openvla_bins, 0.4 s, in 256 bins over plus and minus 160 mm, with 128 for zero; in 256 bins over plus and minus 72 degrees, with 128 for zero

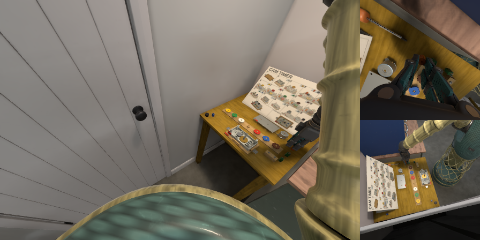R 607 129 641, 0 69 72, -70 52 -49, 17. Camera 1413, 0 -70 -72

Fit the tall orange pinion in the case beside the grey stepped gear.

65 91 134 127 133 134 25
